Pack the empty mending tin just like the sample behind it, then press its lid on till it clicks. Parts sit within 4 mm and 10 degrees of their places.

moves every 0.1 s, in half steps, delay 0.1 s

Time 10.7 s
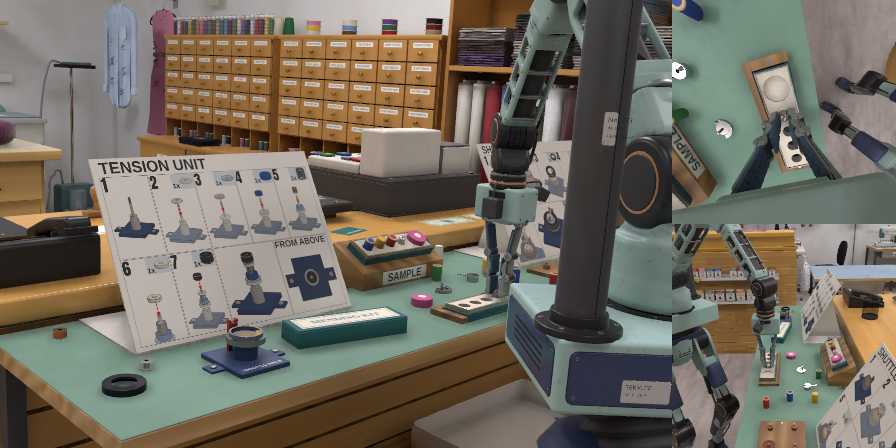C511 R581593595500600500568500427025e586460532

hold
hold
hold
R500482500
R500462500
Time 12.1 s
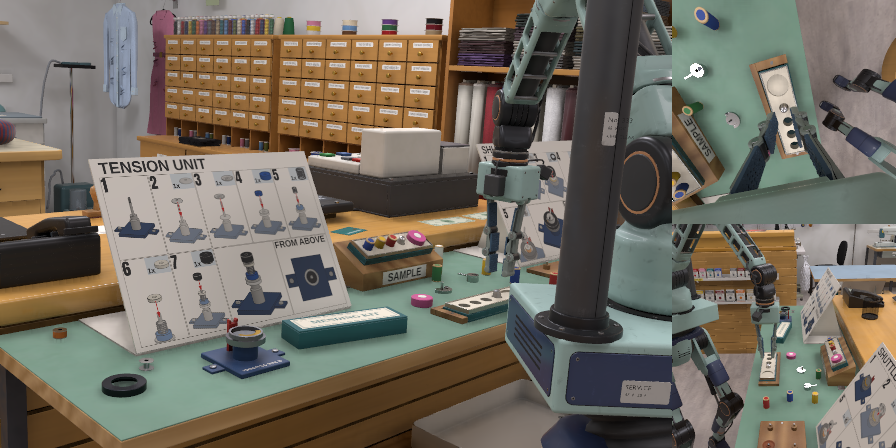C511 R581582596500600500568500427025e588456529

B535477500
B536477501
B528483501
R498500499501500502500 B515491500
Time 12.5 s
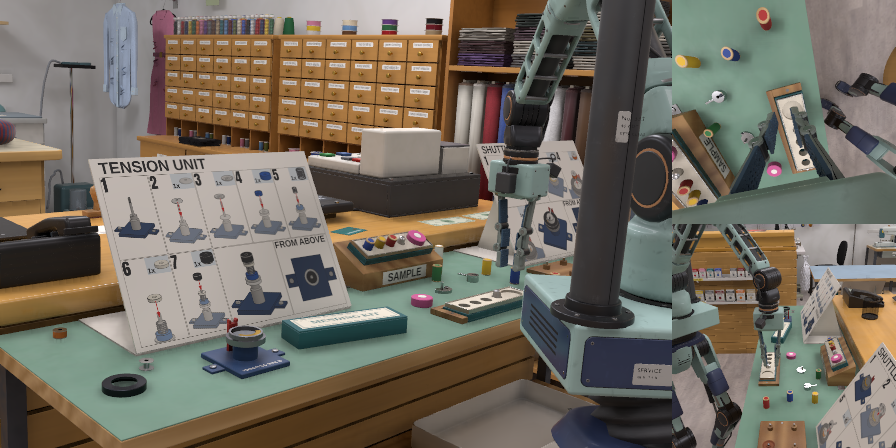C511 R591583611500600500568500427025e597456544

hold
R499498496
hold
hold
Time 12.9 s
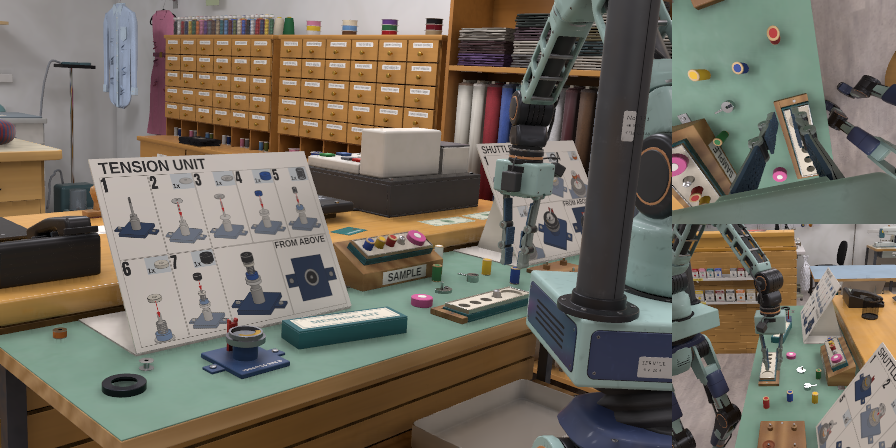C511 R592583613499600500568501427025e598456545

hold
hold
R503484512
R507472527500500500515
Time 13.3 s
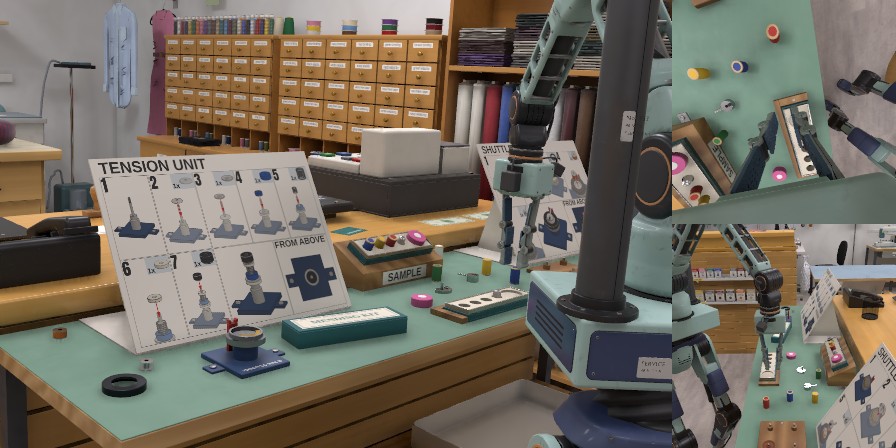C511 R592581614499600500568500427025e598456545

R518476559
R526488588
R530506602
R528520594
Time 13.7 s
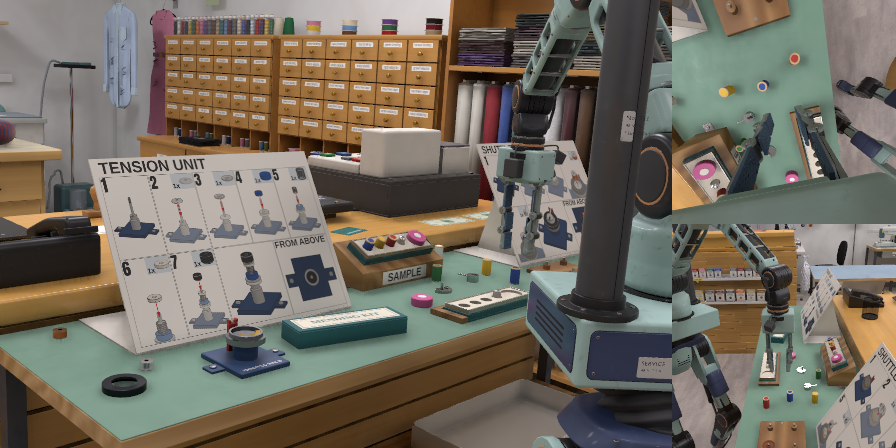C511 R598579633499600499568500427040e600464554

R519534561
R508540529
R500528508
R500512500
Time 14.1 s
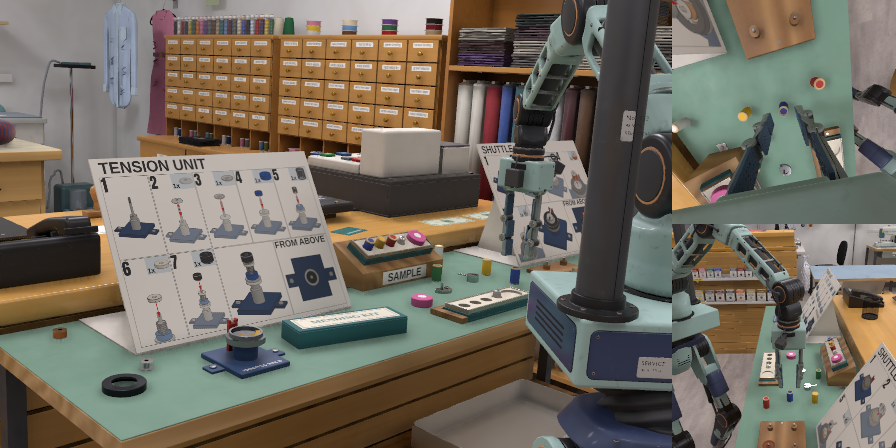C511 R600586639499600499568500427040e601473562

hold
R500500500
hold
hold
R500506500
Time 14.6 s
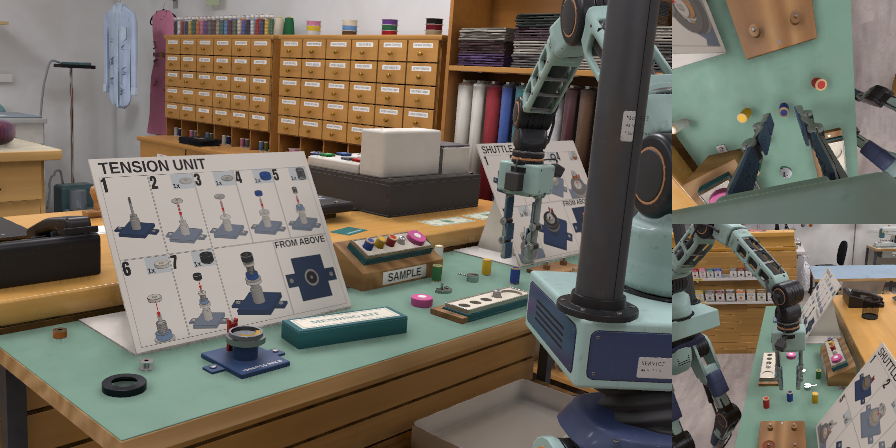C511 R600586639499600500568500427040e601473562

R501514502
R501524502
R500528500
R500524500
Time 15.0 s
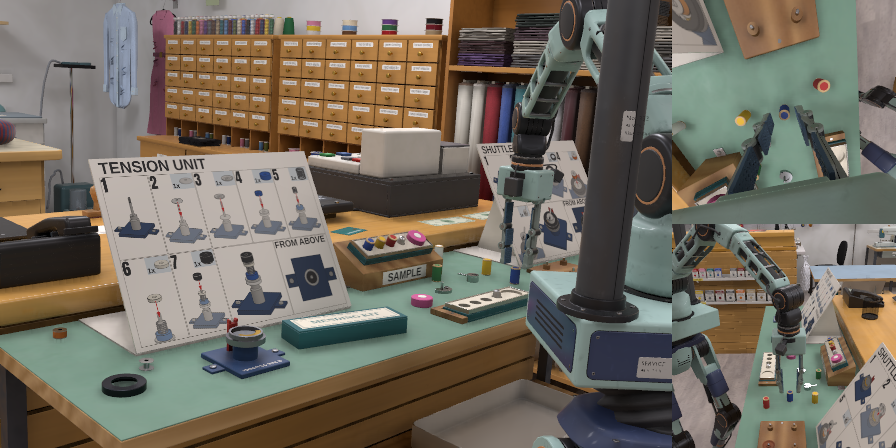C511 R600591639499600500568500427040e601475563

R500516500
R500508500
hold
hold
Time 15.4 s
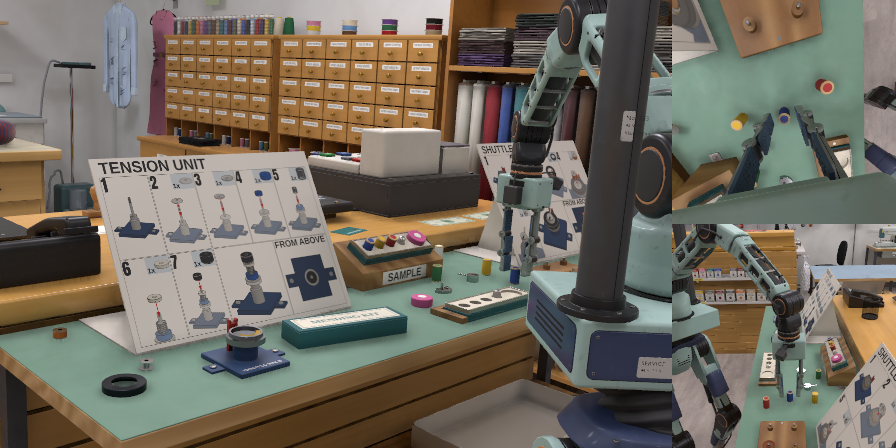C511 R600593639499600500568500427040e601476564

R500500500500500500469
hold
hold
hold
hold
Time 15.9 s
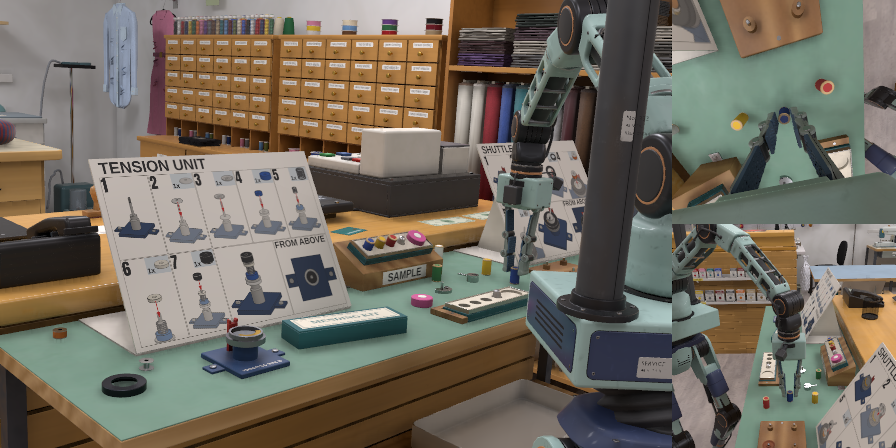C511 R600593639499600500568500427019e601476564

hold
hold
hold
hold
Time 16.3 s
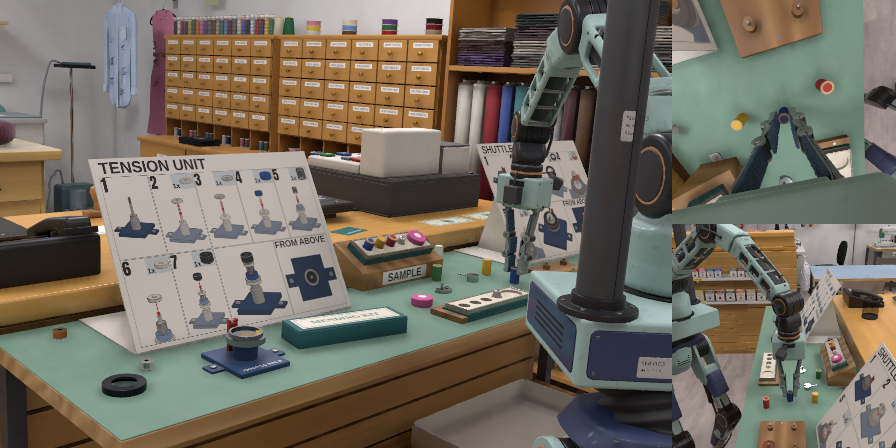C511 R600593639499600500568500427018e601476564

hold
R500478500
R496456495
R484438471
R469436448
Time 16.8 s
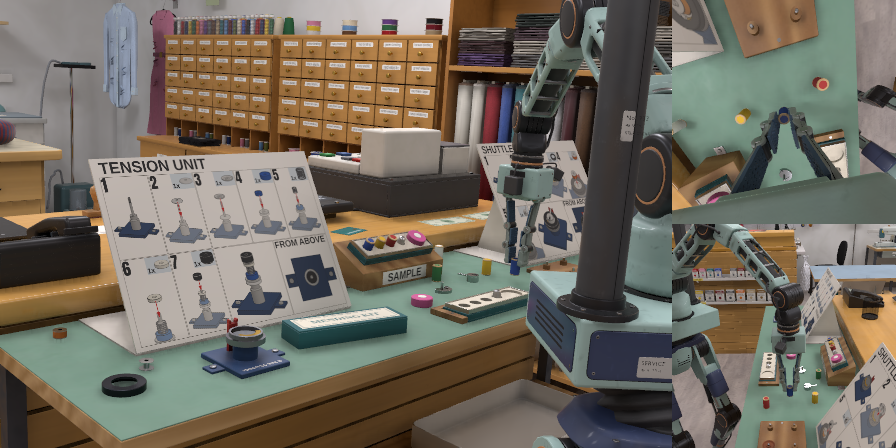C511 R598585637499600500568501427018e601470560

R457450427
R449474412
R446492407
R446498407498500499500
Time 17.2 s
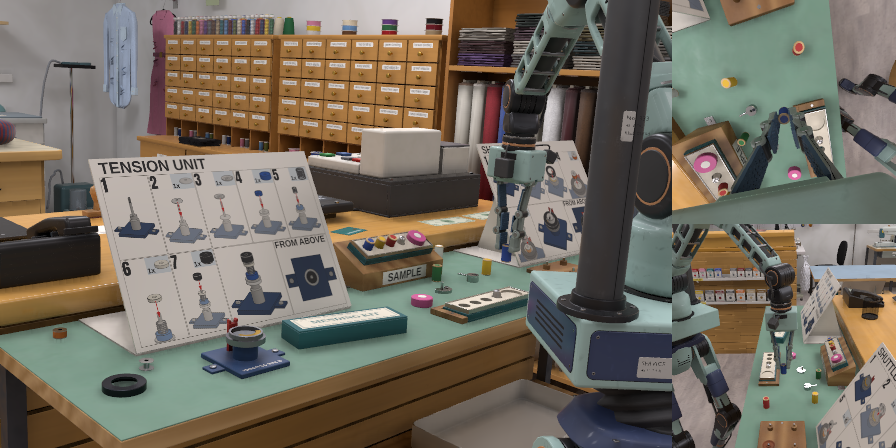C511 R588578619499600501568501427018e596457546

R446500407
R446500407
R446500407
R446502407498502501500
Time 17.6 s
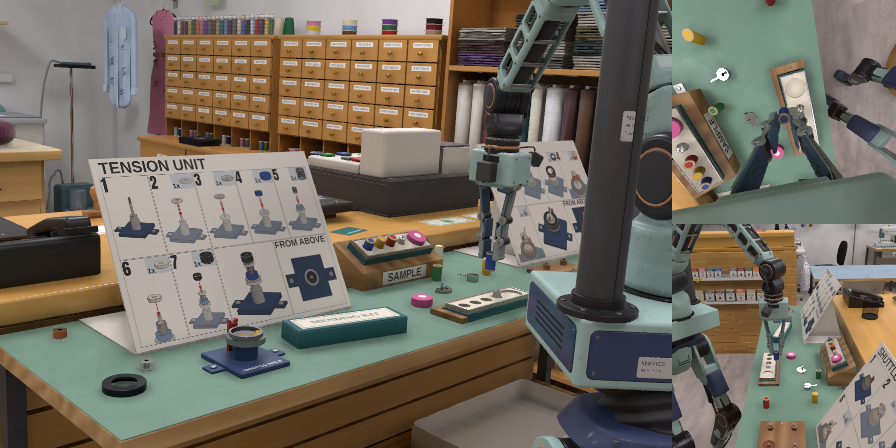C511 R574578596500600501568501426018e593449533

R446506407
R449510412
R461518434
R478522465
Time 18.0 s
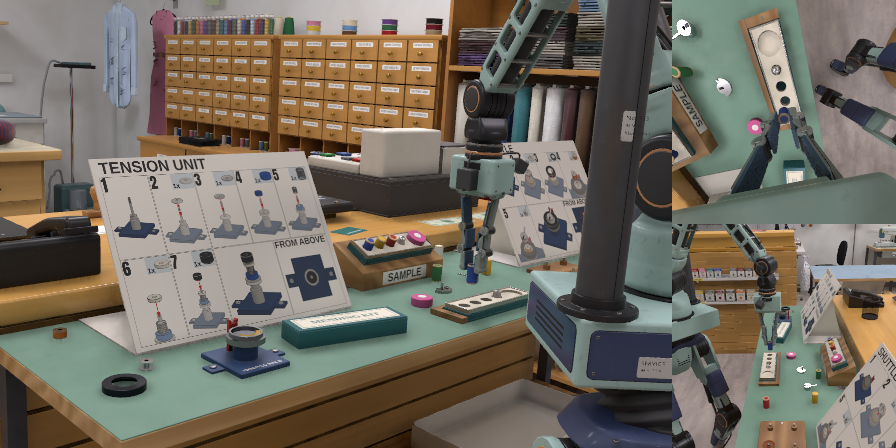C511 R565580580500600501567500426018e590446524

R490518486
R497510497
R500504500
hold
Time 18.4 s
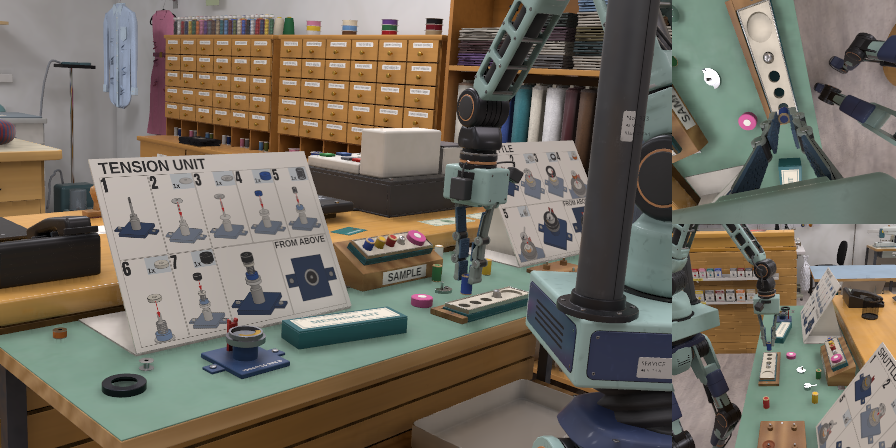C511 R563582579500600500567500426018e589446525

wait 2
R500504500
R500510500
R500512500
R500510500
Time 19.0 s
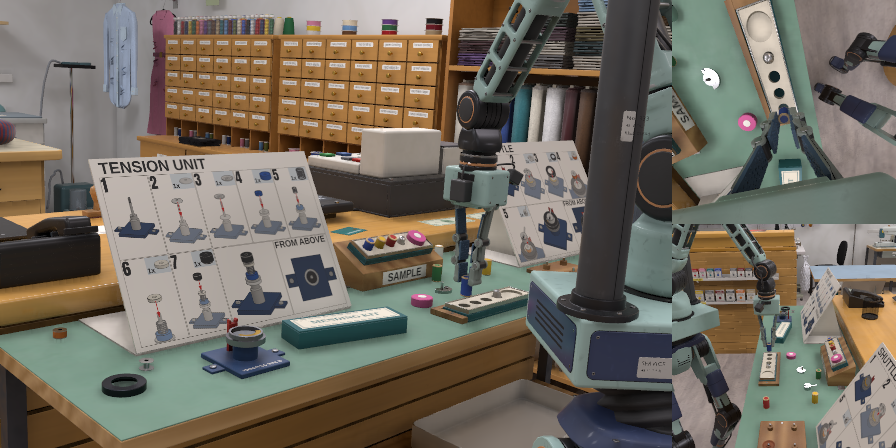C511 R563584579500600500567500426018e588447526

R498510501
R498510501
R499510502
R500512500
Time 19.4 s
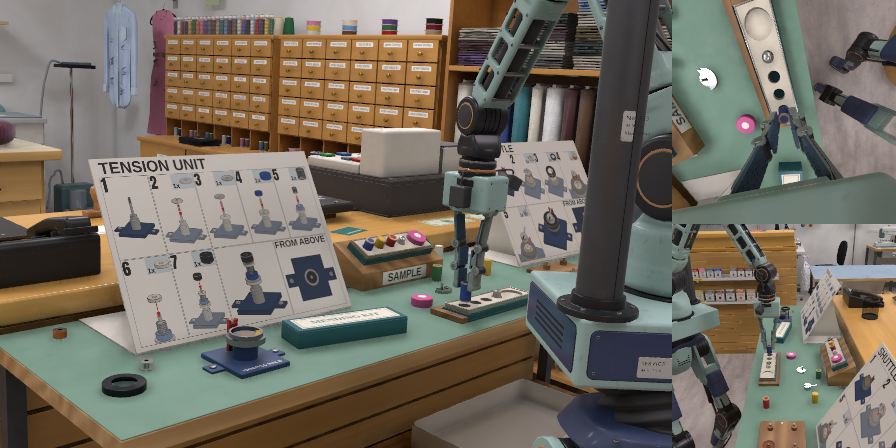C511 R563586579500600500567500426018e587448527

R500512500
R500510500
R500510500
R500510500
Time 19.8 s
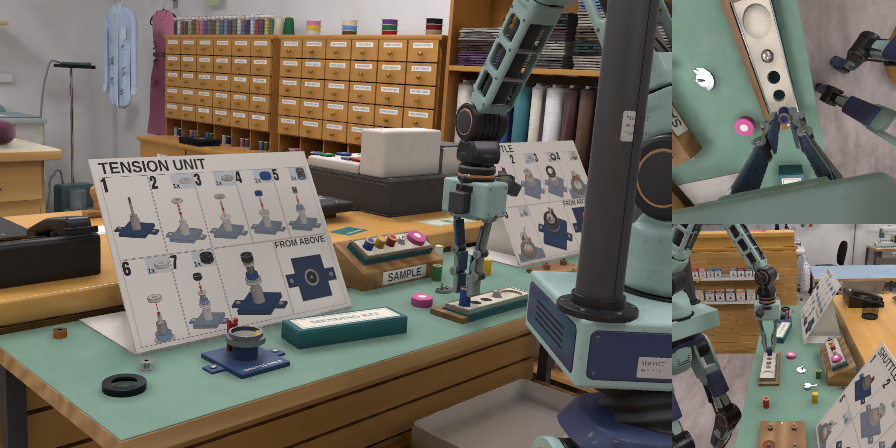C511 R563589579500600500567500426018e586449529

R500510500
R500510500
R500510500
R500510500
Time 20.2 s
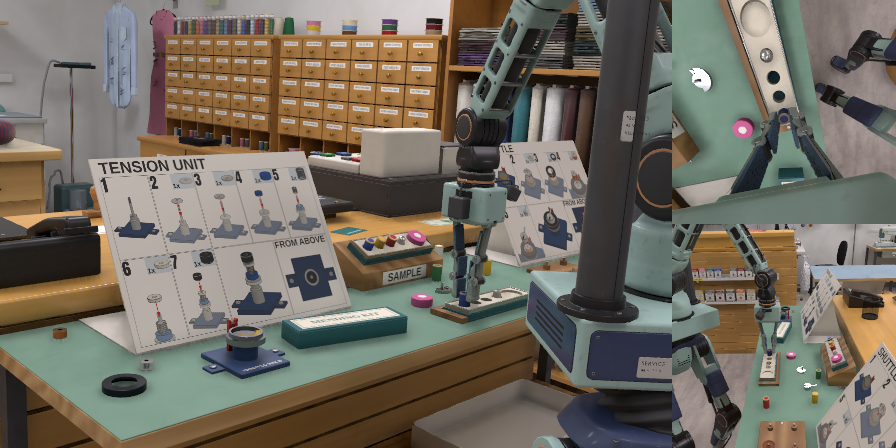C511 R563591579500600500567500426018e585450530

hold
R500500500
hold
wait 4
R500500500500500500512
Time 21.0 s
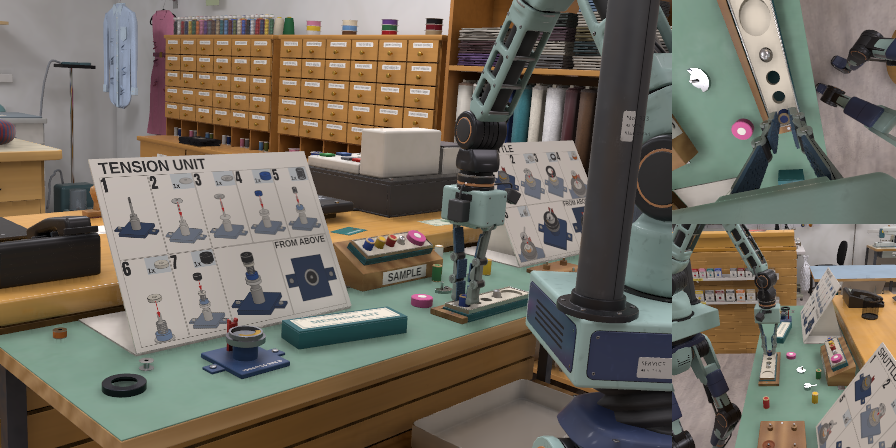C511 R563592579500600500567500426018e585450531

hold
hold
hold
hold
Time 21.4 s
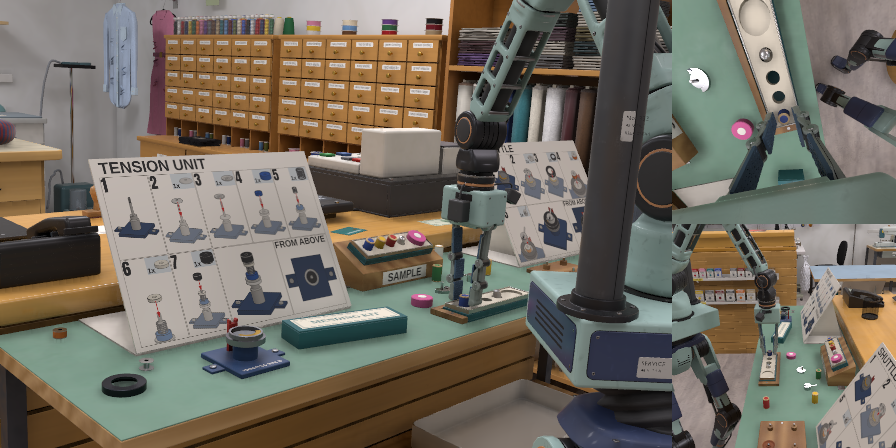C511 R563592579500600500567500426030e585450531

hold
R498488501500504500500
R497478503500510500500
R491476506500520500500
R486482510500530500530
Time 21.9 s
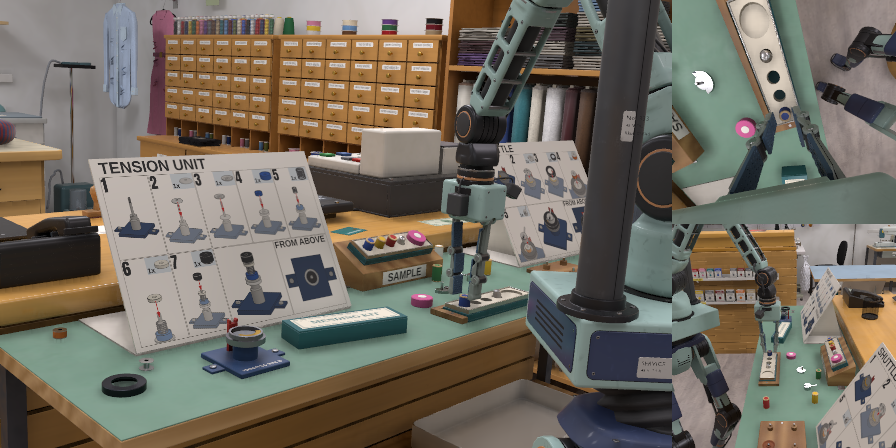C511 R562588579500600500561500421030e586449528

R483488515500536500500
R479492516498536501500
R479496516498536501500
R478498516500536500500
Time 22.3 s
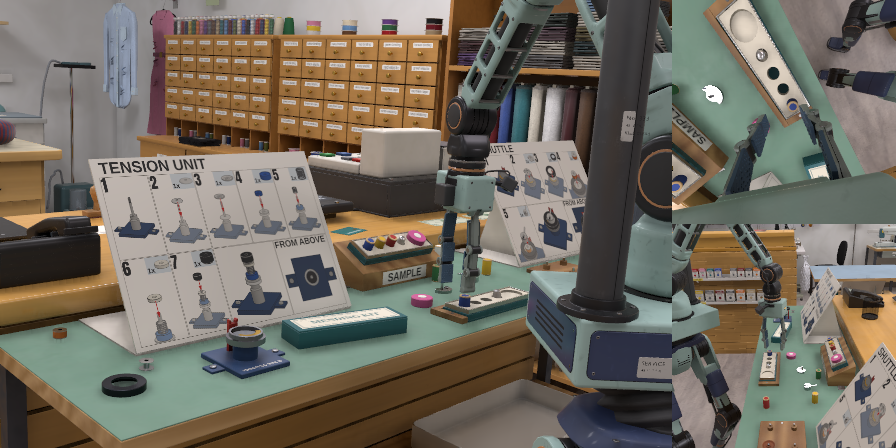C511 R558586583500600500537500407060e582450528

R478498518500536500500
R478500516500536500500
R478500518500536500500
R479500516500536500500
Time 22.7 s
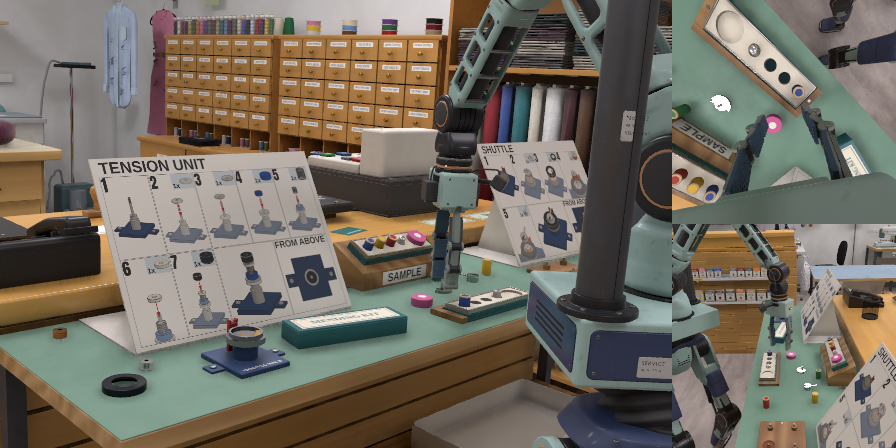C511 R553586587500600499506499400060e577453529

R479502516500536500500
R478504516500536500500
R478506516500536500500
R479508516500532500500
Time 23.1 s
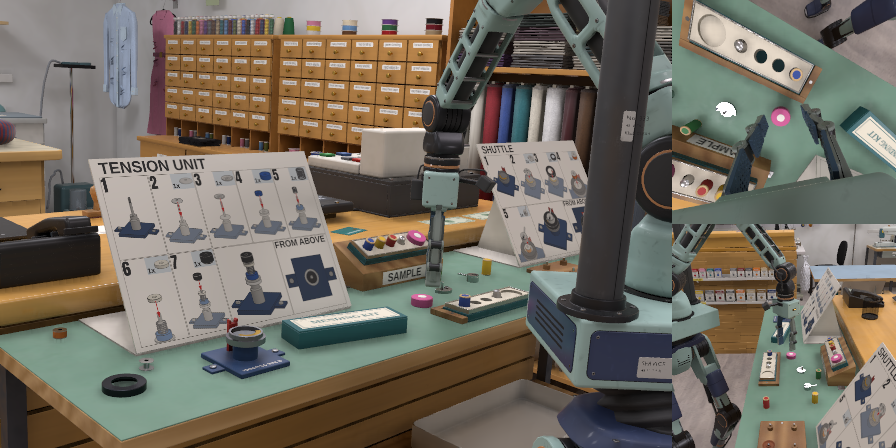C511 R548587591500600499479500402060e572456530

R485516512500522500500
R490522509502512499500
R497518503502506499500
R498510501
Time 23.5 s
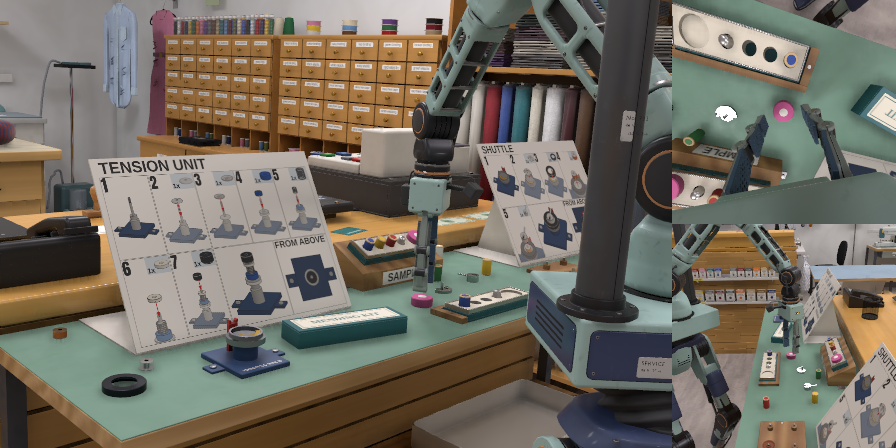C511 R546590592501600500470500404060e569459532

hold
hold
R502500499
hold
hold
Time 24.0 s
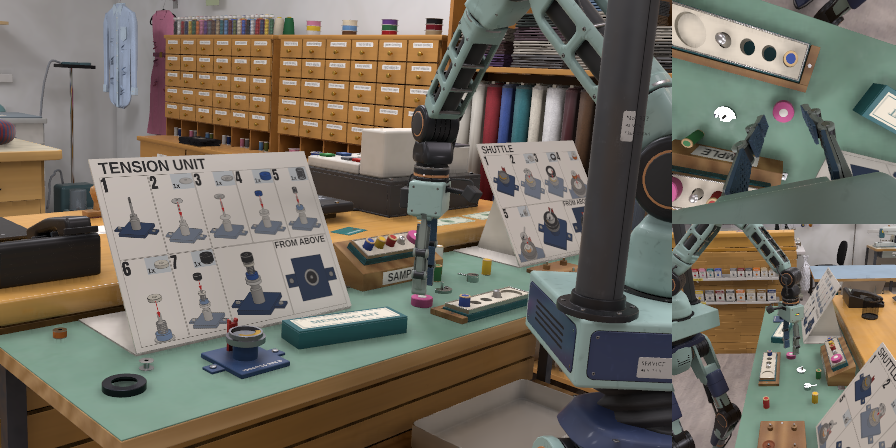C511 R546591592500600500470500404060e568460532

hold
R501510502
R502520501
R502524499
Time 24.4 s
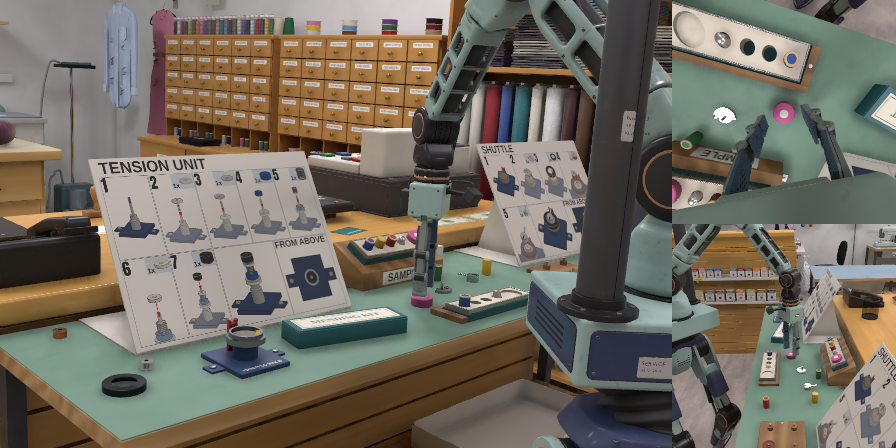C511 R546593593500600500470500404060e568461533

R500522500
R500514500
hold
hold
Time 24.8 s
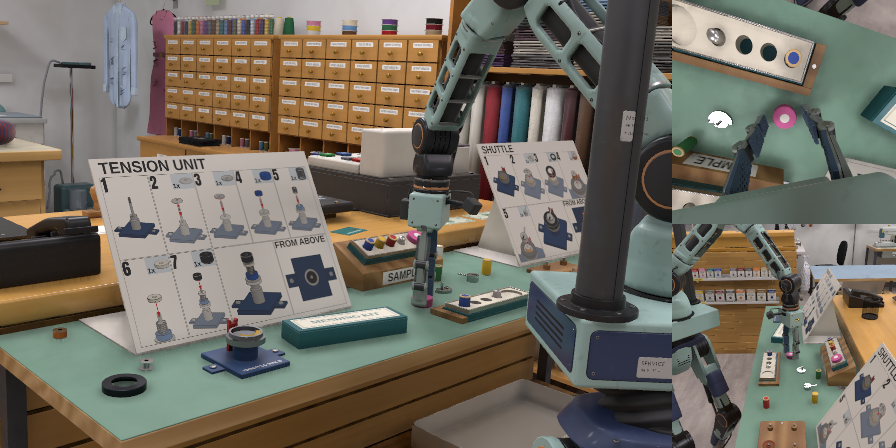C511 R547596593501600500470500404060e567462535

R498498501501500502468
hold
R500500500
hold
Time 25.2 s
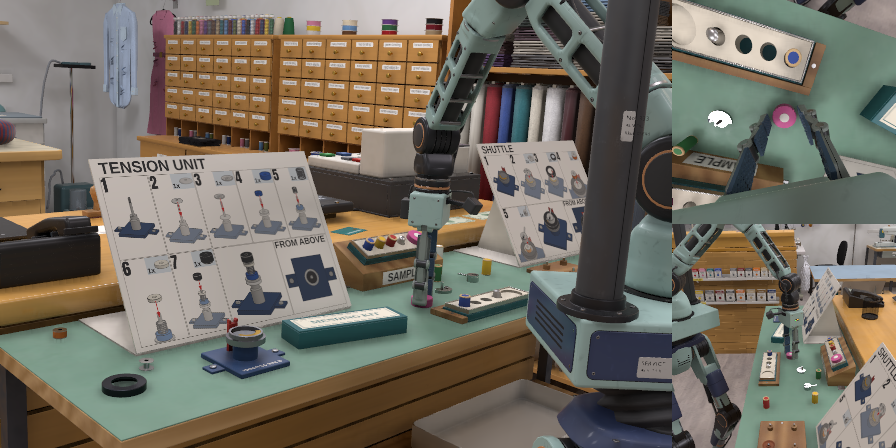C511 R546596593500600500471500404037e567462535

hold
hold
hold
hold
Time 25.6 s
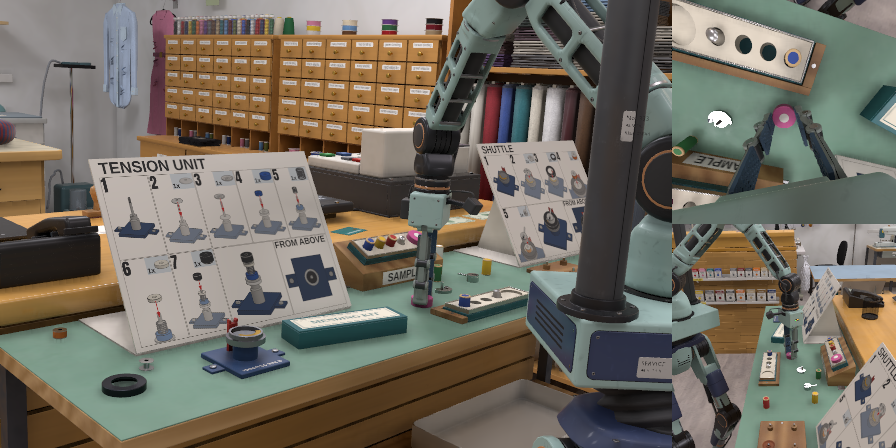C511 R546596593500600500470500404036e567462535

R500482500
R504464501500496500500
R513458503500484500500
R522460506499472498500
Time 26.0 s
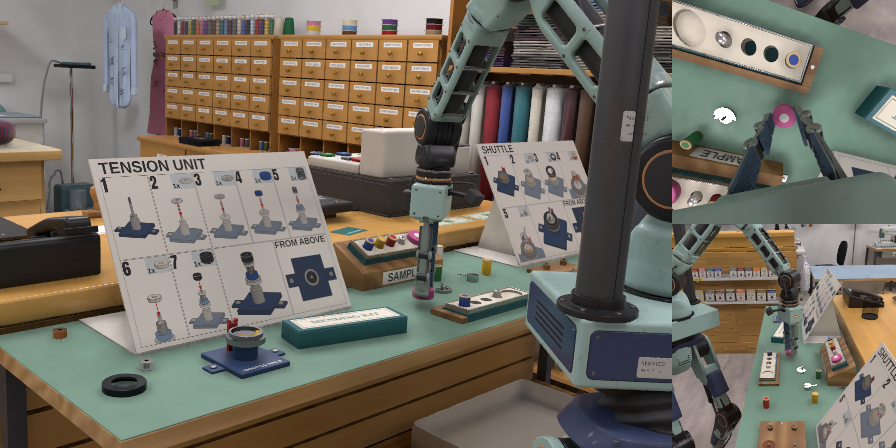C511 R548589593500600501478500402036e570458532

R533468508499466498500
R542476509500466500500
R546484510500466500500
R547490512498466501500
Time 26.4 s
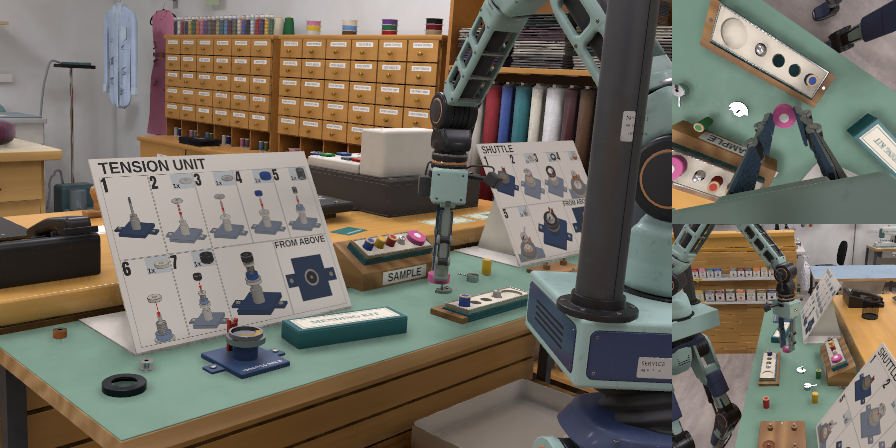C511 R557584595500600500505500400036e578454532

R547494512500466500500
R549496512499468498500
R549498512499468498500
R547498512500466500500
